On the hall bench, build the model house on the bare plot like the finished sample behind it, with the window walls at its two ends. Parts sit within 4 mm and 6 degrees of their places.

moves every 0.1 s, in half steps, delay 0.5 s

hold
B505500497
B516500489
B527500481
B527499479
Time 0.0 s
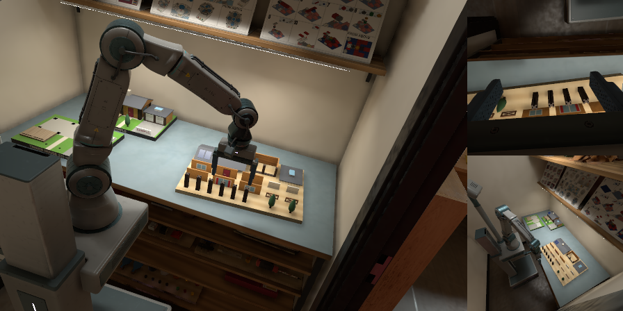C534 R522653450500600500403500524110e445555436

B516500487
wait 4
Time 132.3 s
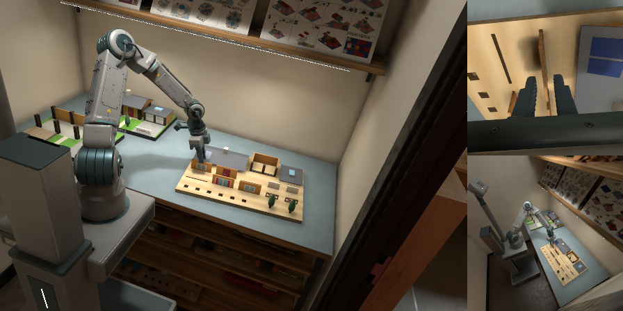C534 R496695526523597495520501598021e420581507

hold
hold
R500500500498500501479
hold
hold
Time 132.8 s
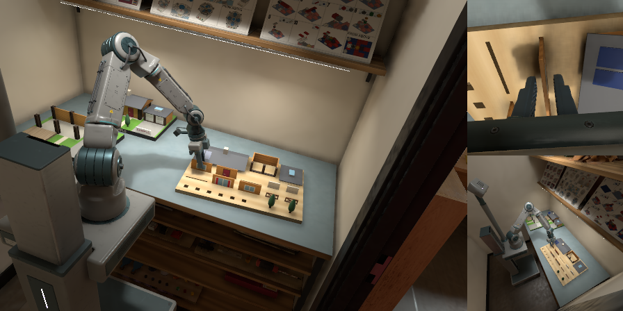C534 R496700526523597495520501598021e421583509

hold
hold
hold
R500490500
R498478501
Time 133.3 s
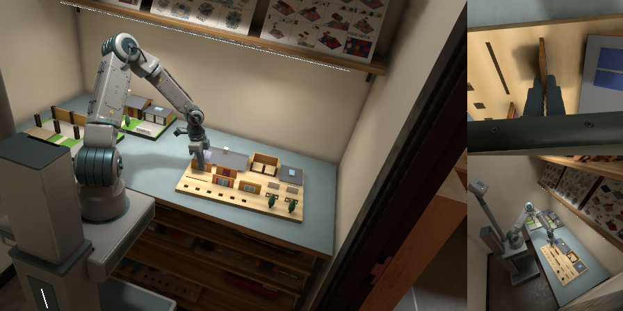C534 R496700526523597494520501598003e421584509

R494468502
R484464505500498500500
R457460513502490499500e452478473
R428460521502482499500e435474464
R409466529500478500500e430474457
R401472532499478498500e431476455
R397478533500478500500e434478452
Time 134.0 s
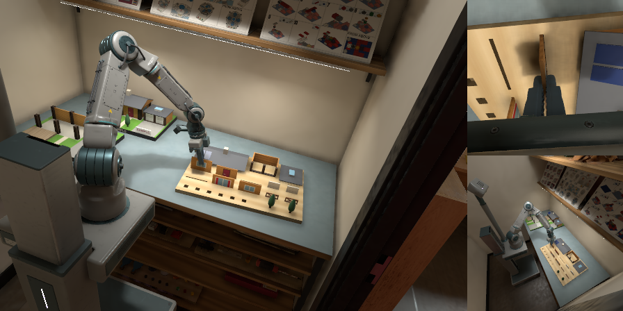C534 R495695526523597494520501598003e418581506

R396480531500476500500e438484454
R396482531500476500500
R395482534502476499500
R394484532502474499500
R394486532500474500500
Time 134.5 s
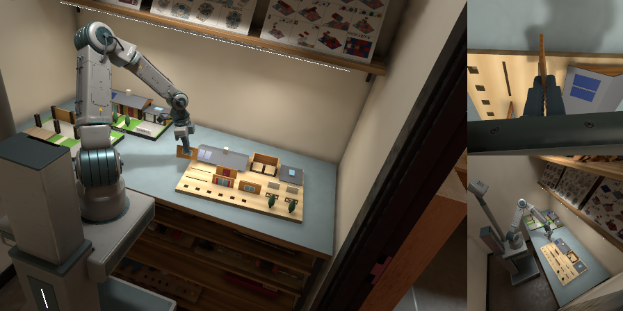C534 R474686533524597499502501600003e400574495

R395488534500476500500
R395488534500476500500
R394488532500476500500
R393488531500476500500e461508472
R393490531500476500500e462510476
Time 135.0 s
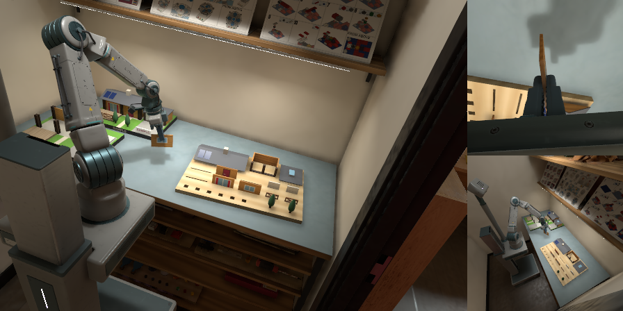C534 R445681541525597505479500598003e386572483

R394490532503476500500e467512480
R394490532503474500500e471512485
R394490532500474500500e472514489
R394490532500476500500e471518495
R394492532500476500500
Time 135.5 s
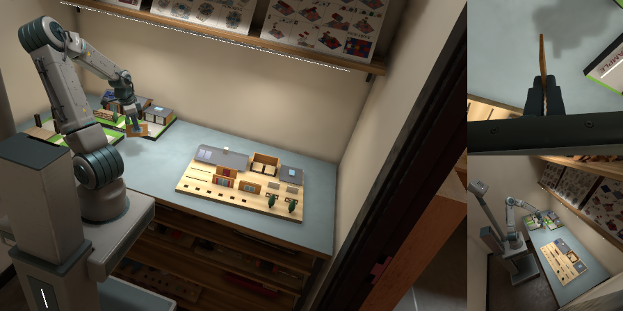C534 R417678550524597510458501591003e375573475

R393492531500476500500
R393492531500474500500
R394492532501474502500
R394494532501476502500
R394494532502476499500
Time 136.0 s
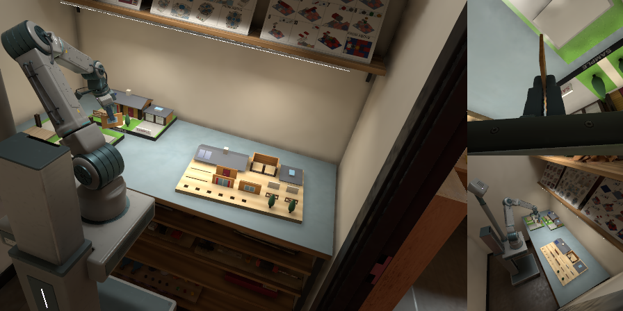C534 R388675559521596516438500579003e367578472

R393494531502474499500e471540515
R393494531500474500500e472544519
R393496531500476500500
R394498532501476502500
R396500531501476502500
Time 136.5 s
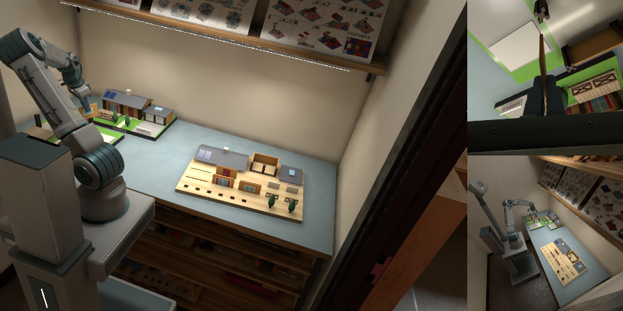C534 R359672567517596521422500563003e360585475

R402502529500476500500
R411504525500478500500
R430508520501484502500
R449512516501488502500
R472516509
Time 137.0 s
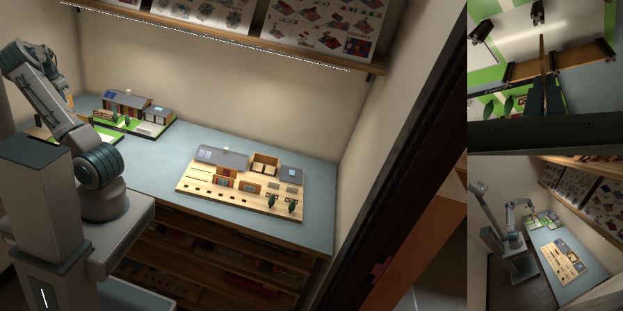C534 R330671576513596525410501543003e354599483

R489518506
R497514500
hold
R500502500500498500500
hold
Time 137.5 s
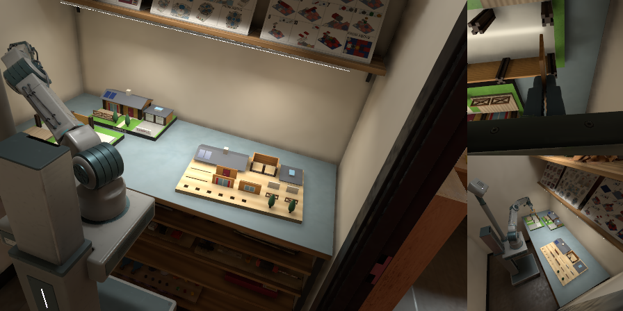C534 R311673582509596527404501528003e352612492

hold
hold
R502500499
R502502496
R500502493501500502500
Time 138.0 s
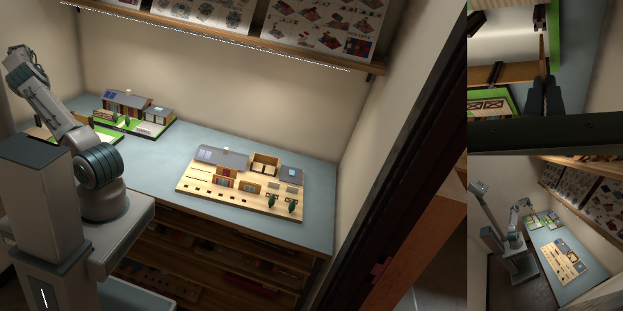C534 R310676582509596527404501527003e352613492

R500504493
R500504497
R502506499
R502506499
R500504497
R500504497
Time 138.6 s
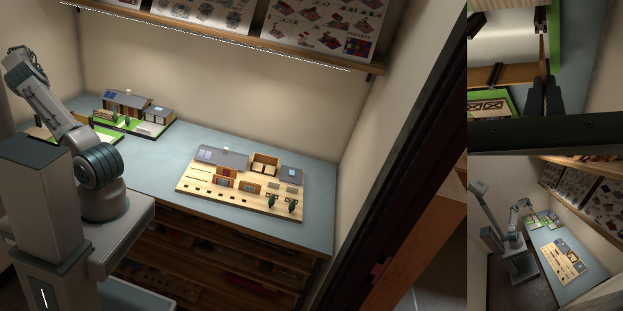C534 R310676581508596528404500527003e352612491

hold
R499502498
R500502500
R500504500
R501506502497500502500
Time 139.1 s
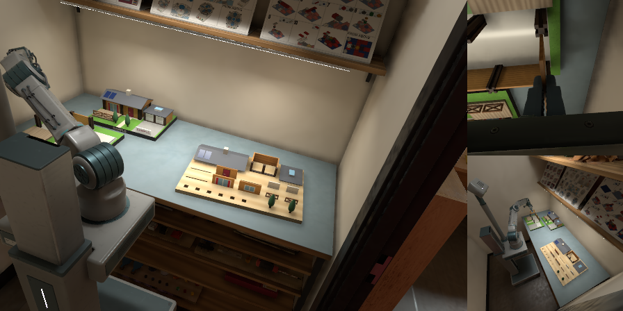C534 R310678580508596528404500528003e351612490

R501508502494500502500
R502510503
R501510502496500501500
R500510500
R501510502
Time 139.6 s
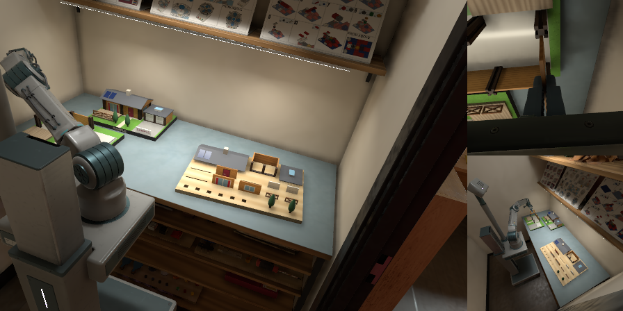C534 R310679580507596527404500527003e351612491

R502512499
R502510499
R500510500
R500510500
R500510500
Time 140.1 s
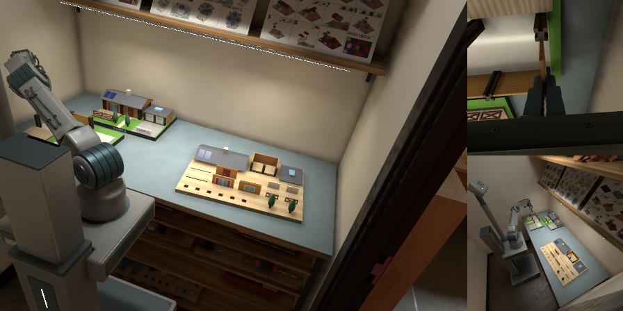C534 R310682581507597524404500527003e352615493

R502510499
R502510499
R500510500
R500510500
R500510500
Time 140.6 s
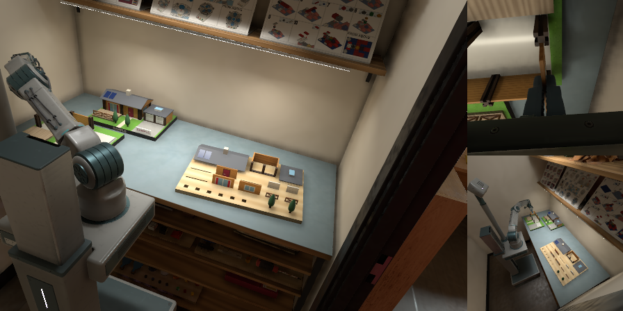C534 R310685581507597524404500527003e352616493

R502510499
R502510499
R500510500
R500510500
R500512500
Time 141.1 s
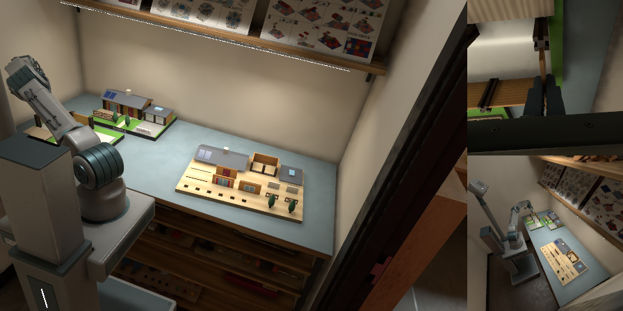C534 R310688581507597524404500527003e351617493

R502512499
R502510499
R500508500
R500510500
R500510500e495510496
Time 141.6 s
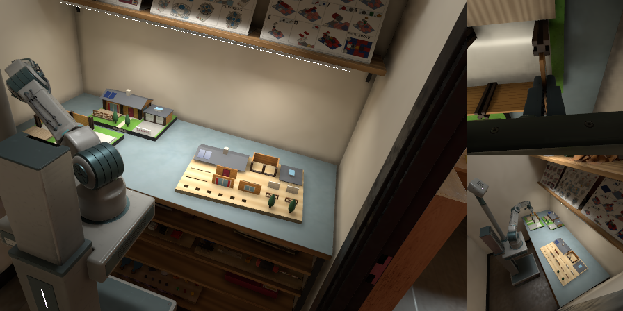C534 R310691581507597524404500527003e351618493

R502508499
hold
R502502499
hold
hold
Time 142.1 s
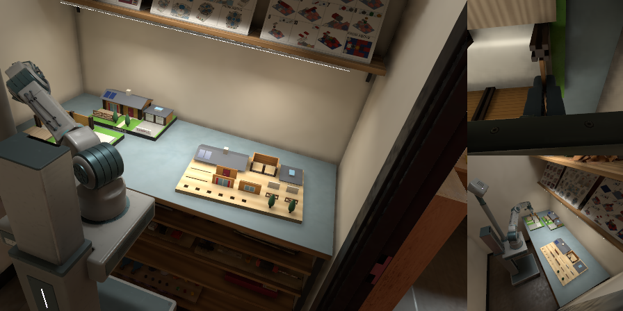C534 R310694581507597524404500527003e350619493

R502502499500500500518
hold
R500500500
hold
hold
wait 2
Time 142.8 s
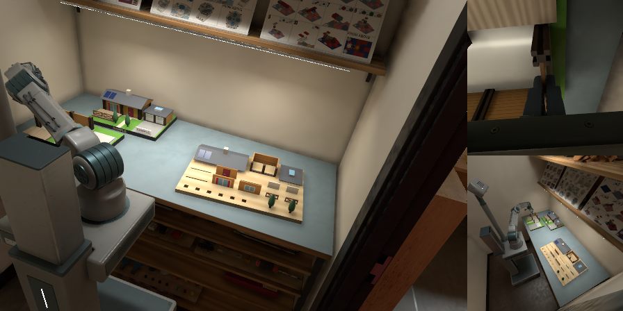C534 R311694581506597524404500527021e350620493

R500486500
R502472499
R506458498500502500500
R515452496500504500500
R540454487500508500500
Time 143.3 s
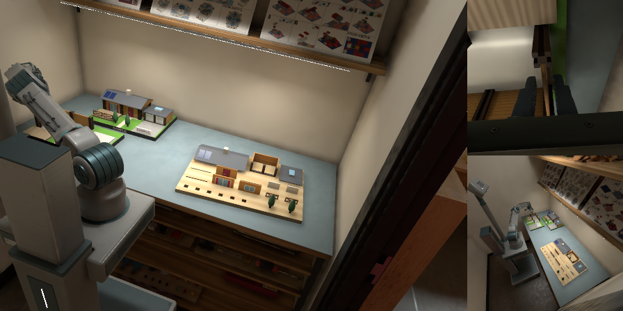C534 R310694581507597524404500527021e350620493

R569458475498512501500
R590468470498516504500
R599478468498518504500
R602486466498518501500e523432460
R603488464498518501500e523442465
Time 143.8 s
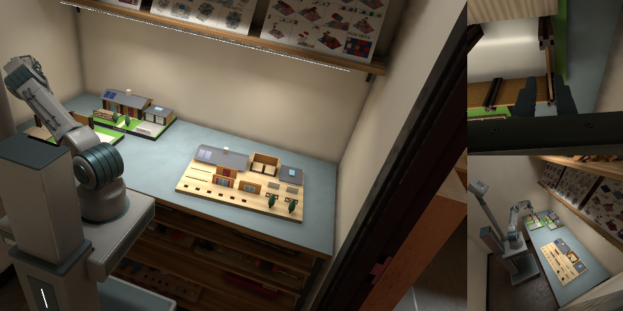C534 R315684580507597524405500530021e351611490

R603492464498518501500
R605494466497518502500
R605496466497520502500
R603496464498520501500
R603498464498518501500
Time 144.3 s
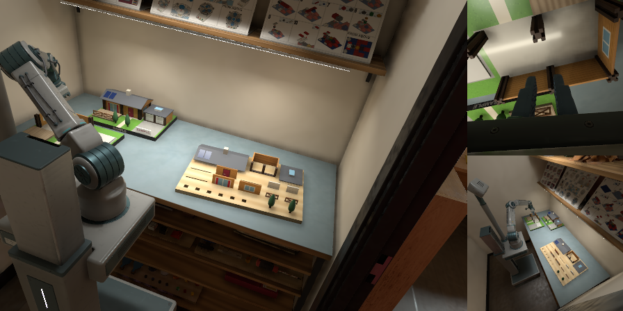C534 R340679571508597521411497545021e358591479

R603500464497518502500e534466489
R605502466497518502500
R602502466498518501500
R602500466498520501500
R603502464497520502500
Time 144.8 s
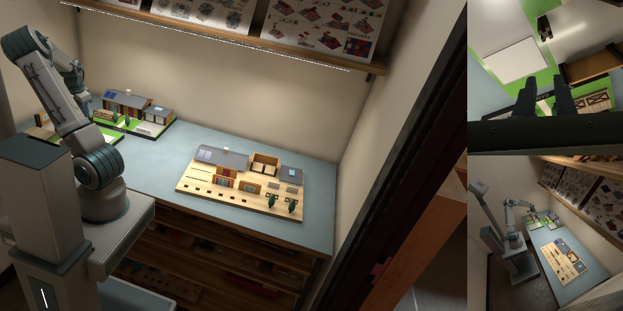C534 R368678561508598518420496560021e368578474

R602504466497518502500
R603504464497518502500
R603504464498518501500e539482505
R603504464498518501500e538486507
R602504466498518501500e543488510
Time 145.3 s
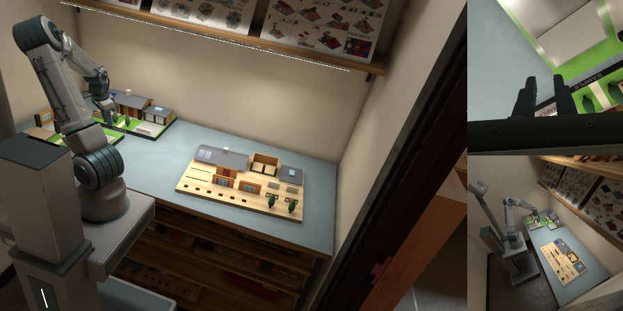C534 R396679551509599515432495573021e380570473

R603506464498520504500e545490513
R603506464498520504500
R603506464497518502500
R602506466498518501500
R602508463498518501500
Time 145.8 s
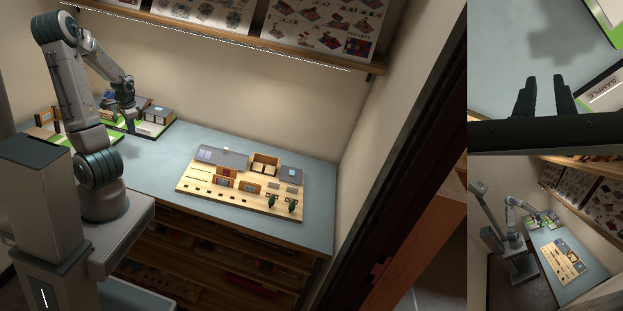C534 R423680542508599512445495583021e392565475

R602506463497518502500
R602506466497518502500
R602508466497518502500e545512533
R601508464498518501500e547514535
R601508464498518501500e551516534
